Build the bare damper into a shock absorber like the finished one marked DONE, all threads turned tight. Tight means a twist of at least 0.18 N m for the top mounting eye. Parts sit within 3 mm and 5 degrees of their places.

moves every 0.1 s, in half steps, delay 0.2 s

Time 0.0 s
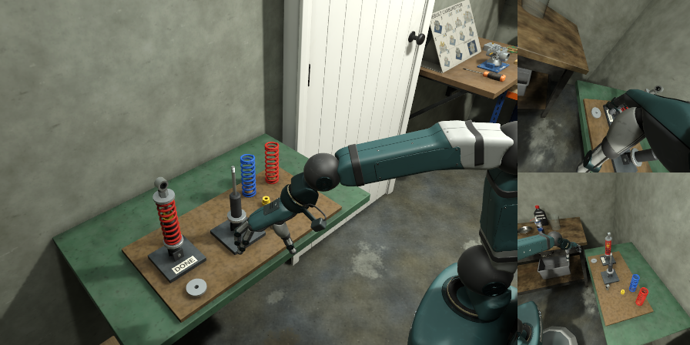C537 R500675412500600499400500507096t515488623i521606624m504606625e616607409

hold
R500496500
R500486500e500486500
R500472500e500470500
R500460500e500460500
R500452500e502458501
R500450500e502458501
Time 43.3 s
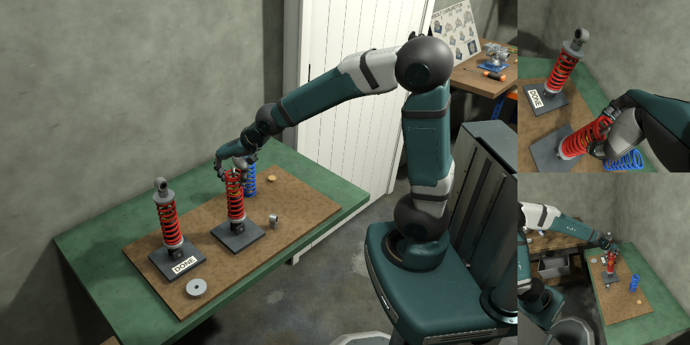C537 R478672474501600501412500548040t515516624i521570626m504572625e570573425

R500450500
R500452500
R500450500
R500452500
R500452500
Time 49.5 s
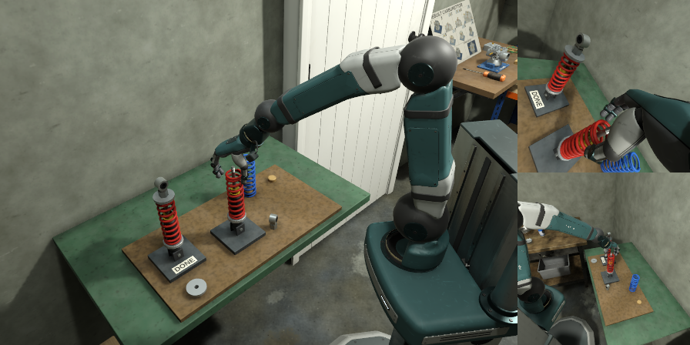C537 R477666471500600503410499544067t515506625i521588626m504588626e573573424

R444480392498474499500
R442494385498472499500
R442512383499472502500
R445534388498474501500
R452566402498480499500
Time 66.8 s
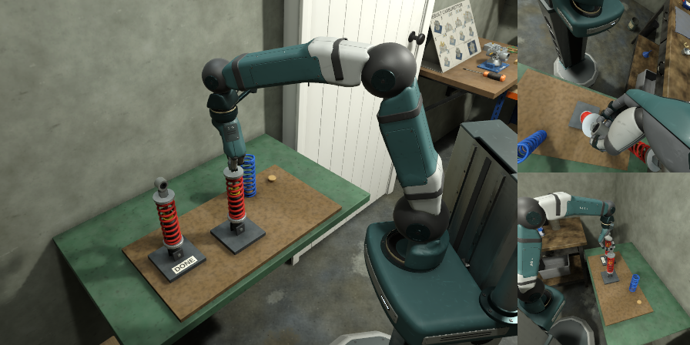C537 R480653473486582556527558423022t515527624i521564625m504564625e556577430

R502502501t501514496i499490497m500497499
hold
hold
hold
R497500497502522501500
R493500496503550503500
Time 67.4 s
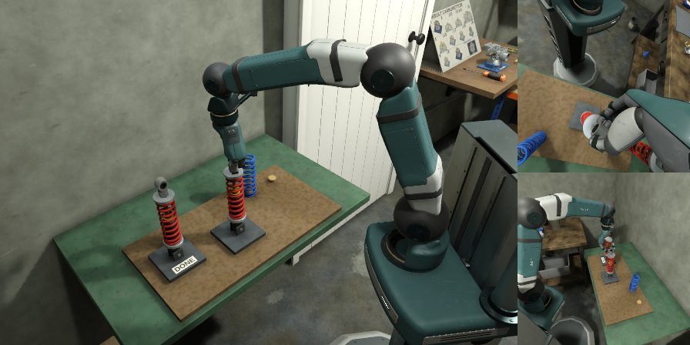C537 R480654473486582556527557423022t516526624i521563625m504563625e556578430

R488500497505578503500
R486500498505600503500
R483500502503610503500
R484500506503612505500
R485500509503612503500
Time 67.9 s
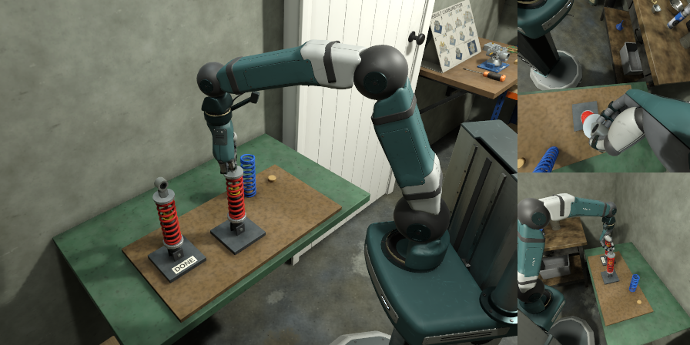C537 R479654473517580558481560422022t516526624i521563625m504564625e552579431

R489500511501612502500
R490500514500612500500
R494500515500612500500
R498500516500612500500t500515496i500492497m500499500
R502500517500612500500
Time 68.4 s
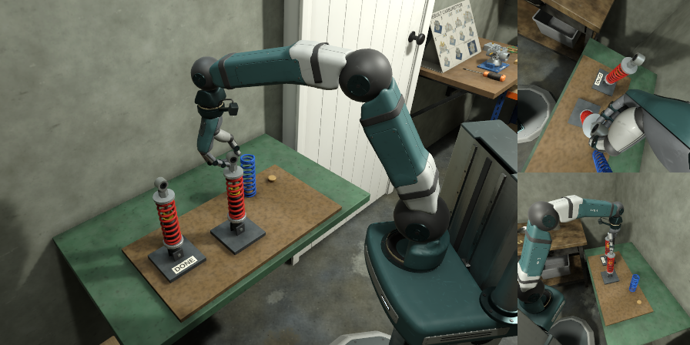C537 R478655473560580509421560488022t516525624i521562625m504563625e547583437

R504500516500612500500
R509498515500612500500
R511500513500612500500
R513500512500612500500
R514500508500612500500
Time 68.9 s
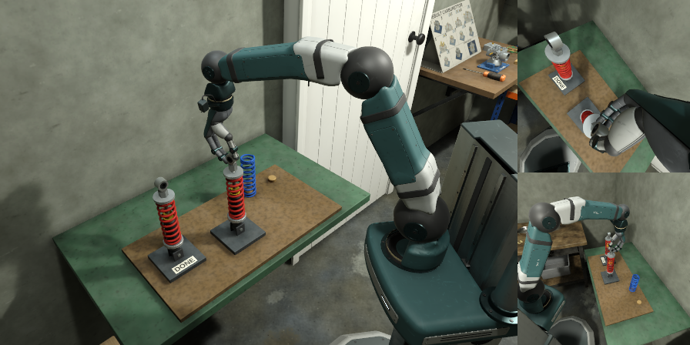C537 R478655475537580452452560564023t515525624i521562625m504564625e551581438

R515500504500612500500
R516500500500612500500
R517500498500612500500
R516500494498612499500t502516496i499493498m500497499
R515500491498612499500
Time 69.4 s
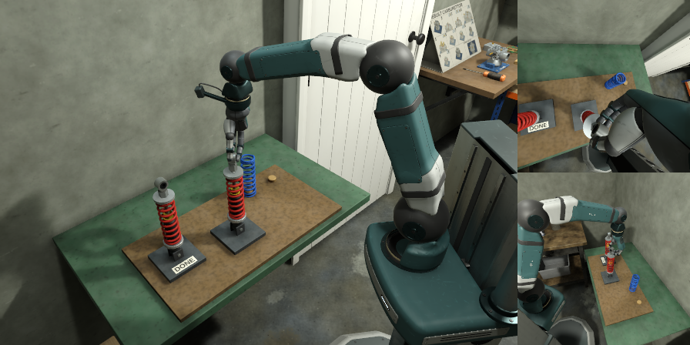C537 R479655475481580443524560576023t514526624i521562625m504565625e558578435

R511500489498612499500
R510500486498612499500
R507500483498612499500
R502500484500606500500
R501500490500566500500
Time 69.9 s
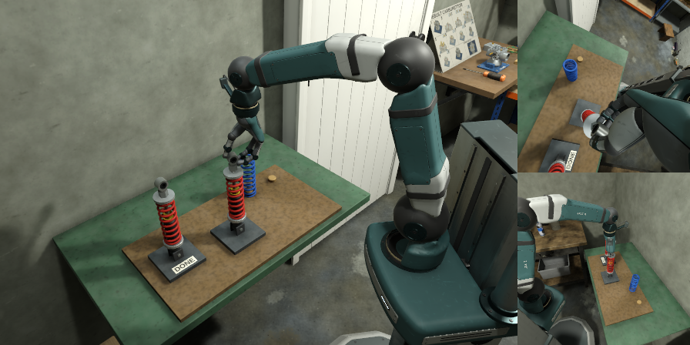C537 R480655475440580495579560507023t515526624i521562625m504564625e565575429

hold
hold
R502500499500500500500
hold
Rt501512497i500494499m500498500
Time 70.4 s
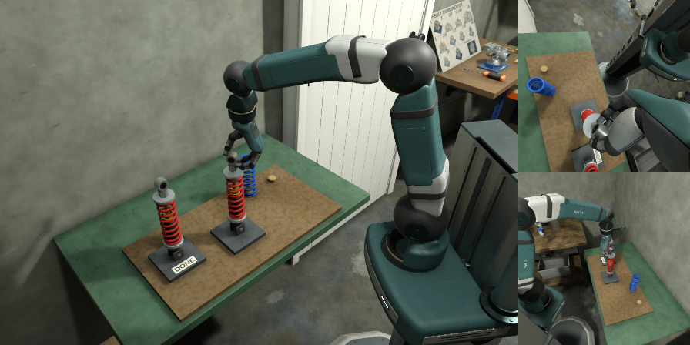C537 R480655474443580518576560476023t515526624i521562625m504564625e564575428

R500498500500496500500t500504499i500498500m500499500
R498496501500494500500t500499500i500501500m500501500
R499498502500490500500t500497500i500503500m500503500
R499498504500478500500t500495500i500505500m500505500
R498498508500442500500t500495500i500507500m500506500
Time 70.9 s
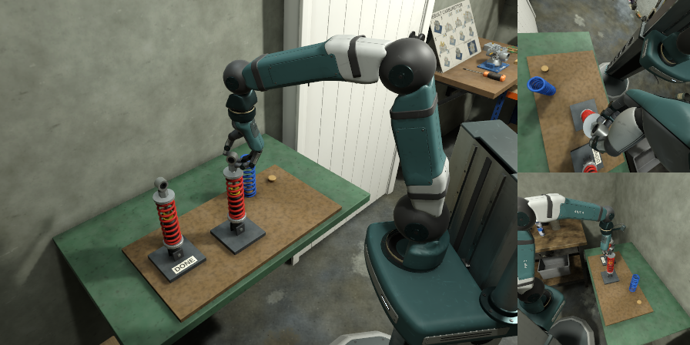C537 R480655474442580516577560478026t515524624i521565625m504566625e564575428

R497500512500408500500t500499500i500506500
R496500514500392500500
R493500511500390500500i500501500
R491500510502390501500
R490500508501388502500
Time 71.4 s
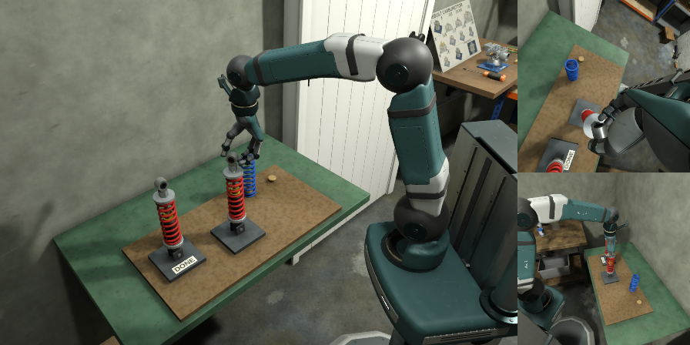C537 R480654475446580474573560533036t515521624i521572625m504572625e563575430

R488500505500388500500
R487500503500390500500
R486502498500390500500
R487500494500390500500
R489500493500390500500
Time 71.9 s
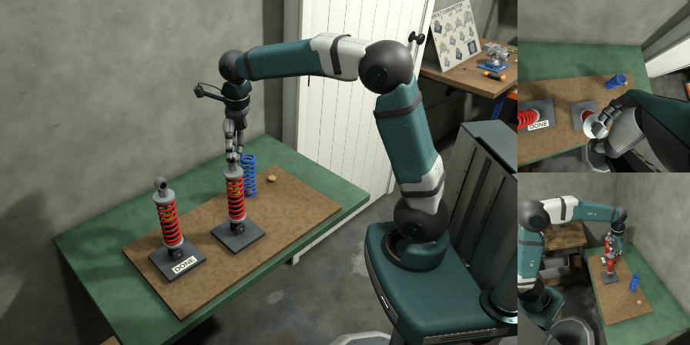C537 R478654475502580440498560580035t515521624i521572625m504572625e555579436

R491500494502388501500
R492500492501388502500
R493500488500390500500
R497500487500390500500
R500500485500390500500
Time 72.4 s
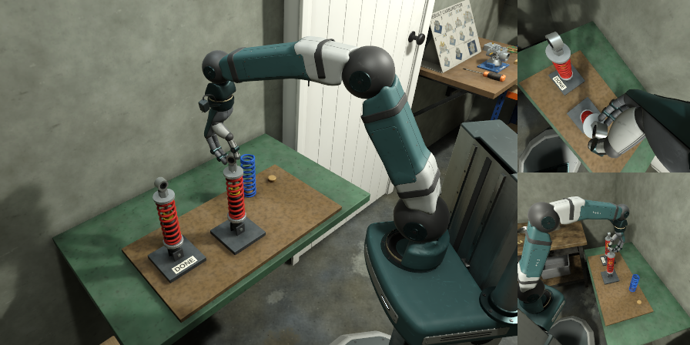C537 R478654474550580466434560545035t515521624i521572625m504572625e550582438

R504500486500390500500
R505500489500390500500
R507500489500390500500
R509500490500390500500
R510498492500390500500
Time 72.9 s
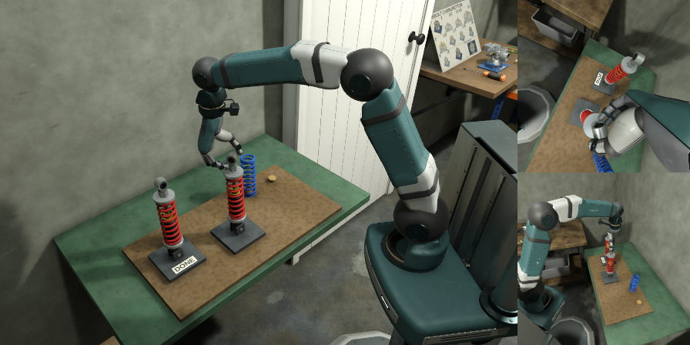C537 R478655473554580527428560465035t515521624i521572625m504572625e548582435

R512498495501390498500
R513500499501388498500
R514500502500388500500
R514500504500390500500
R512500507501390498500
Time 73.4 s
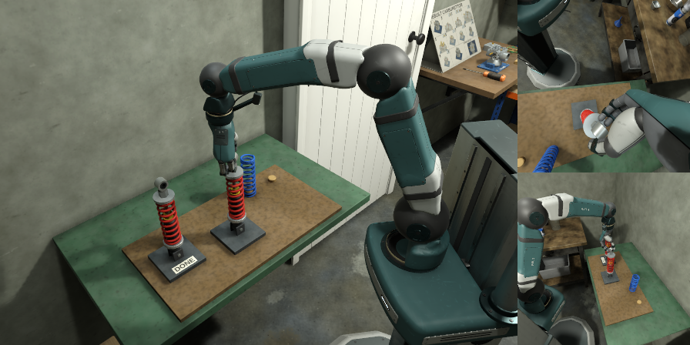C537 R480654473497580560503560420035t515521624i521572625m504572625e557577430

R510500509501390498500
R506500508500396500500
R503500505500436500500
R501500502500478500500
hold
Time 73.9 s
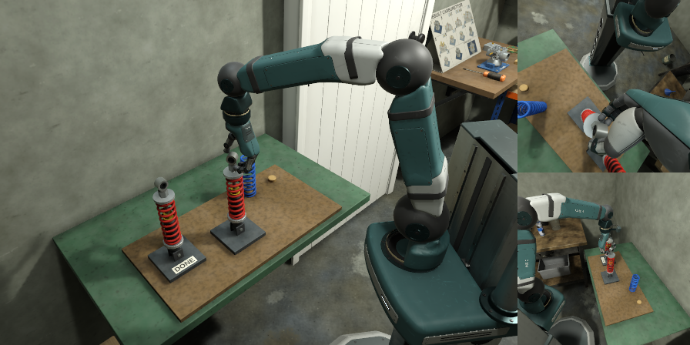C537 R480654474451580535565560453035t515521624i521572625m504572625e563575428

hold
R500498500t500505500i500495500m500495500
R498498499500502500500
R498498499500504500500t500505500i500495500m500495500
Rt500499500i500495500
R500500500500504500500t500499500i500495500m500499500
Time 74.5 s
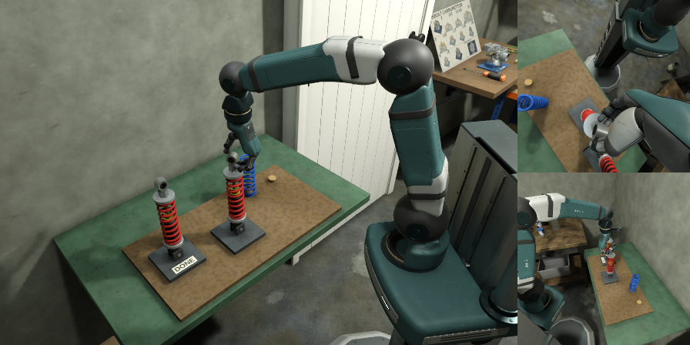C537 R480654474451580535565560454028t515524625i521567625m504568626e563575428

Rt500502500i500499500
R500500500500502500500t501508499i500497499m500497499
R500500500500504500500t501509498
R500500500500512500500t501510498i500495499m500495499
R499500498500526500500t501510498i500495499
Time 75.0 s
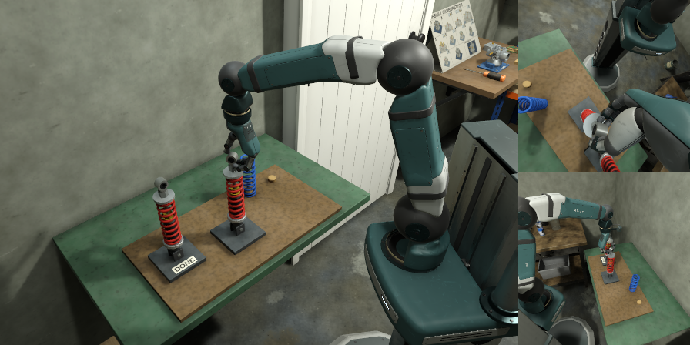C537 R480654474452580536564560452026t515525625i521564625m504567626e563575428

R495500495500558500500t502511497i500495498m500495498
R492500492500592500500t502512497i499494498
R489500493500608500500t502513497m501495498
R489500495500610500500
R488500497500610500500
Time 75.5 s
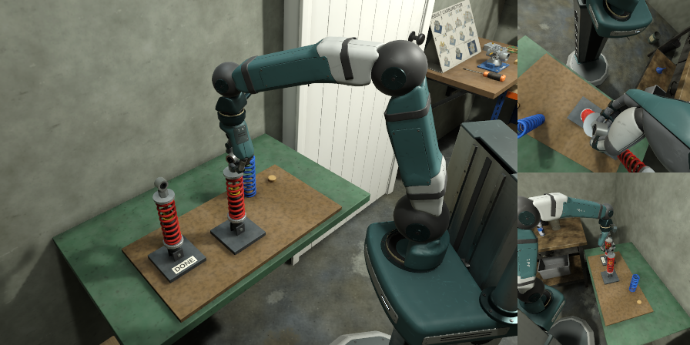C537 R480654473472580553537560429023t514526624i521564625m504565625e560576429

R488500499500610500500
R489500501500610500500
R488502505499610502500
R490502508501610502500
R492500508500610500500
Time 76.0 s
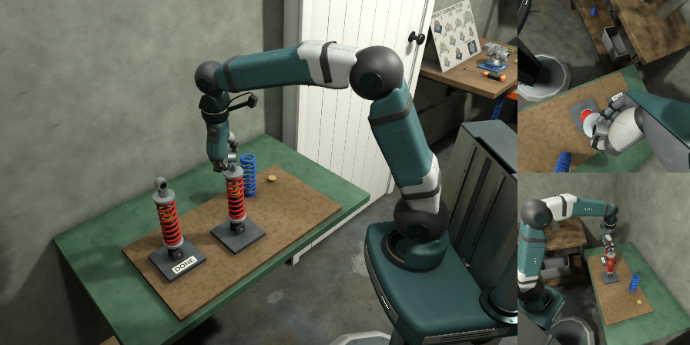C537 R479654473538580547451560437023t514526624i521564625m504565625e550581433

R493500511500610500500
R497500512500610500500
R499500512500610500500
R501502513500610500500t504513497m500497499
R503500511501610502500
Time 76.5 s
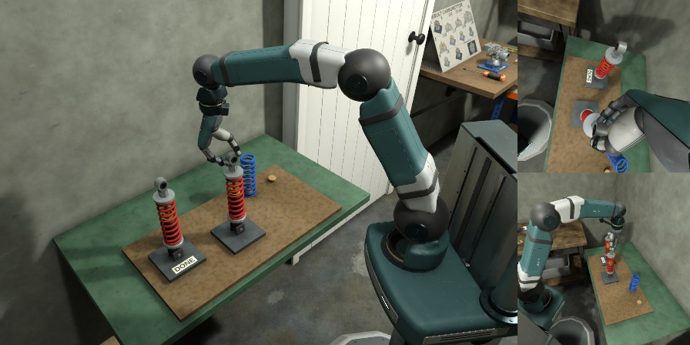C537 R478654474560579491421561511023t514526624i521563625m504565625e548583438

R506500510501610502500
R508502508500610500500
R510500509500610500500
R511500505500610500500
R512502503500612500500
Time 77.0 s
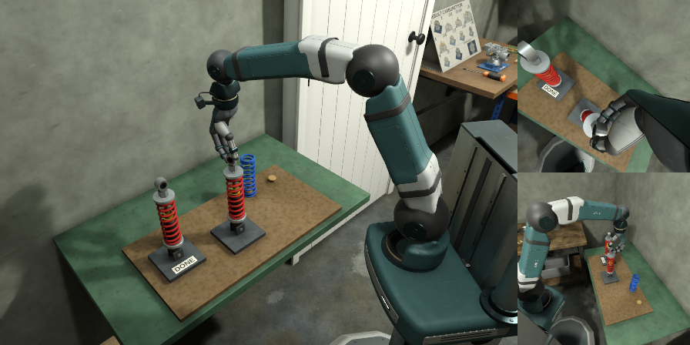C537 R478654475528580447463560570023t514526624i521563625m504565625e552581438

R512500501500610500500
R511500497500610500500
R512502495500610500500
R510500492500610500500
R508500492500610500500
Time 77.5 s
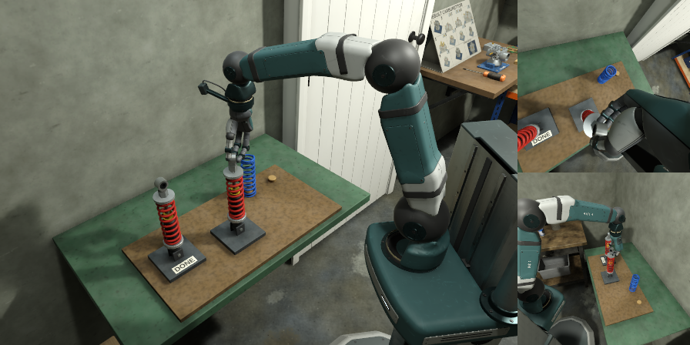C537 R479654475468580449543560568023t514526624i521563625m504565625e560577433

R507502489500610500500
R503502488498610499500
R501500488498602499500
R502500494500564500500
R501502498500522500500
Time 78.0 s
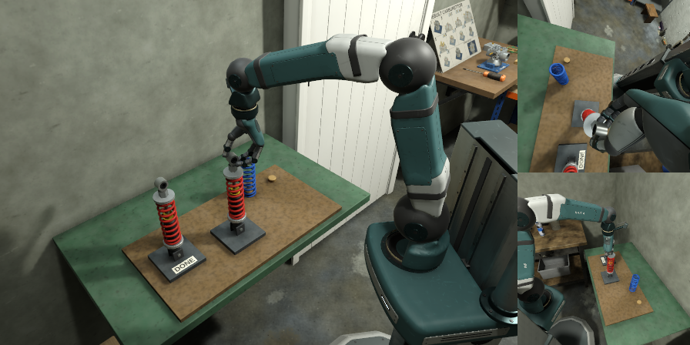C537 R480655474440580502580560497023t514526624i521564625m504565625e564575429

hold
hold
Rt503510498i500495499m500498500
R501500502500494500500t501503500i500498500m500499500
R501500502500488500500t500499500i500501500m500501500
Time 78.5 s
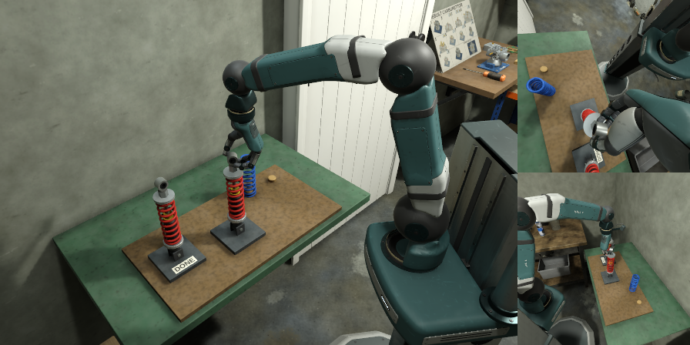C537 R480655474443580519576560475023t514526624i521564625m504565625e564575428

R501500504500476500500t500497500i500503500m500503500
R500500508500440500500t500495500i500505500m500505500
R499500512500404500500
R496500514500388500500t500498500i500504500m500503500
R493500512500384500500i500503500
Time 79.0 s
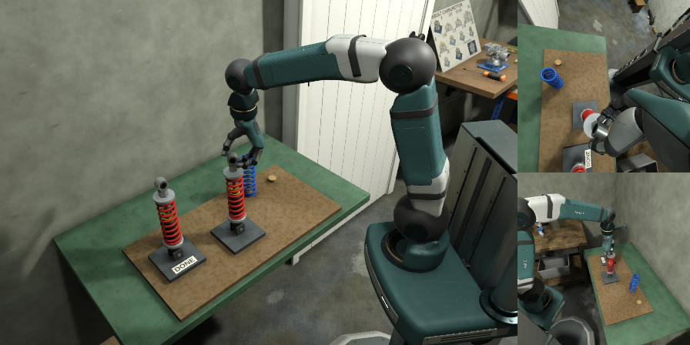C537 R480655475440580499580560502032t514522625i521568625m503570625e564575429

R489502510500384500500t501501500m501501500
R488500507500384500500
R486500505500384500500i500501500
R487500501502384501500
R486500498501384502500
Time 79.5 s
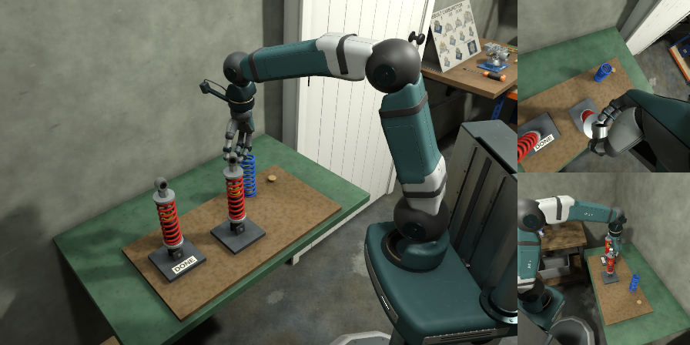C537 R479655475474580446535560572035t515521625i521571625m504572626e560577434

R487500494500384500500
R488500493500384500500
R490500491500384500500
R493500488500384500500
R495500486500384500500
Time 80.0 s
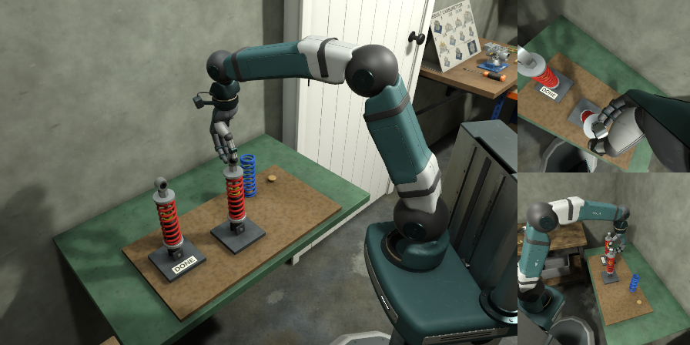C537 R478655474542580456445560558035t515521625i521572625m504572626e550582438

R500500485500384500500
R502500486500384500500
R504500486500386500500
R507500489500386500500
R511500490500384500500
